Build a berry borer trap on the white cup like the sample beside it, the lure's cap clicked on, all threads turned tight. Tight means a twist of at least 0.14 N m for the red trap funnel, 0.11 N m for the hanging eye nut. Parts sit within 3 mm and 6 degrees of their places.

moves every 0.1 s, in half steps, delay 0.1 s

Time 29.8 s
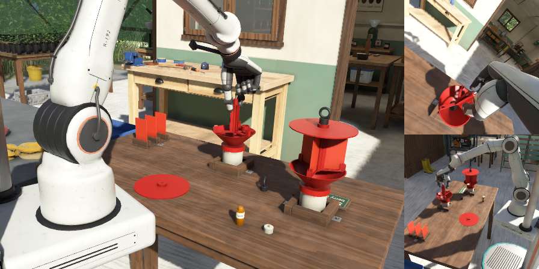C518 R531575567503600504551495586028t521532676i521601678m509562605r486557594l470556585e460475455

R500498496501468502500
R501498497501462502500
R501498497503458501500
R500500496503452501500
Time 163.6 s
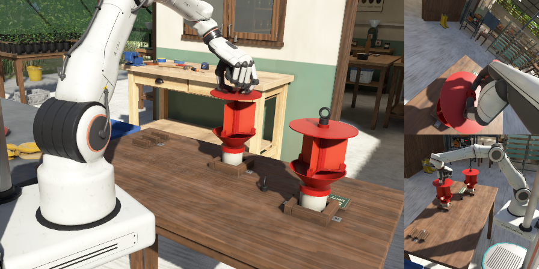C518 R531567566502600502590499455012t524542654i525586656m509564589r486561580l469560572e460487479

R499500498500520500500
R497496497500524500500
R497496497500524500500
R496496495500522500500
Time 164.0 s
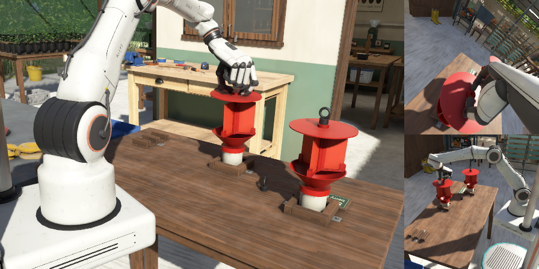C518 R531568566502600502583499445011t524543654i525587657m509564589r486561580l469560572e461490483

R498498495500520500500
R499498494500518500500
R499500494501518502500
R502500495501516502500t500506499
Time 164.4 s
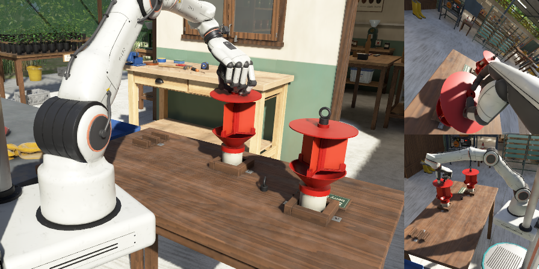C518 R531568566503600502574499432011t524543654i525587657m509564589r486561580l469560572e463494487

R504498494500512500500
R503498497500510500500
R502498499500508500500
R503498501498506501500
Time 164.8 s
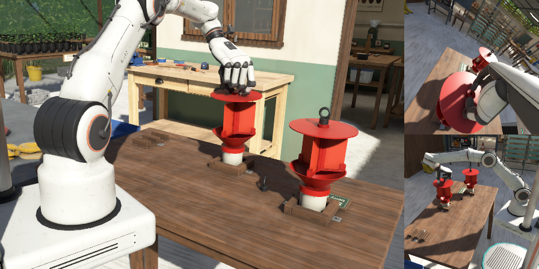C518 R531568565503600502566500425012t524542655i525586657m509564589r486561580l469560572e465498490

R500498500
R498498501
R496496500502498499500
R495498498502496499500
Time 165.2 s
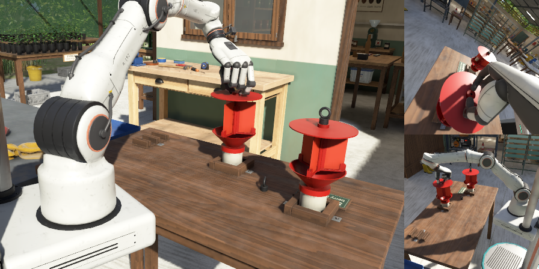C518 R531568566502600501564499423012t524542655i525586657m509564589r486561580l469560572e466500492

R496498495500492500500
R497498493500490500500
R497496493500488500500
R500496491500486500500
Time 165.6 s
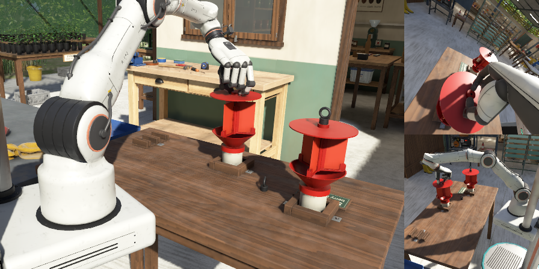C518 R531568566502600501568499427012t524542655i525586657m509564589r486561580l469560572e464498490

R503496492500482500500
R505498496502480499500
R504496498502480499500
R502496499500480500500
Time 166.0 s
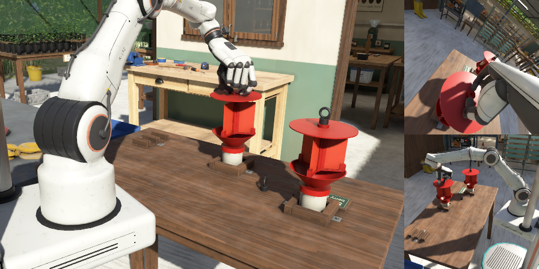C518 R531568565502600502577499436012t524542655i525586657m509564589r486561580l469560572e463493485

R499498498500478500500
R499498498502476499500
R499496498502478499500
R498496496500488500500
